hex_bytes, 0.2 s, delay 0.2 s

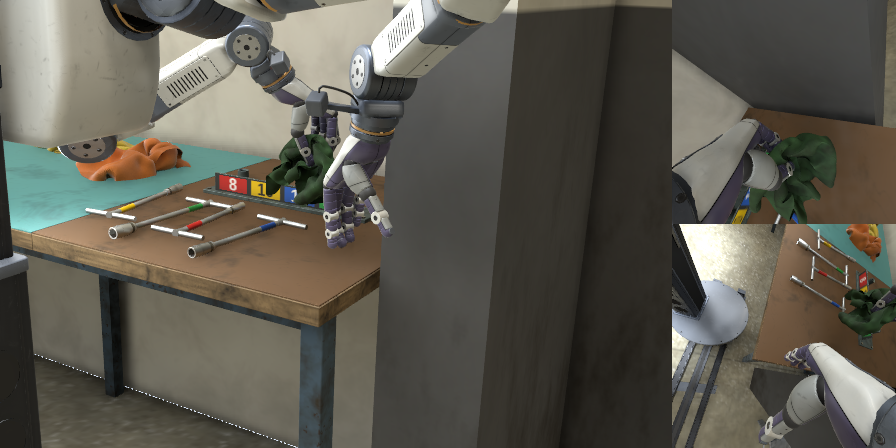R 43 337 1055, 25 92 -30, -56 39 73, 96, tips 15 -12 123, 21 106 124, 4 106 125, -13 107 122, -28 104 102. L -29 293 1323, 0 100 1, -93 1 -36, 3, tips 17 -41 123, 21 -60 126, 4 -60 125, -13 -54 122, -28 -55 109. Camera 439, 1 29 96, 100 -3 0

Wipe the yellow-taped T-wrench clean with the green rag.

8008008008008008000008008008008008008008008008008008008008008008008B38159F680880A832FFF800800800800800800800800800800800800800800800
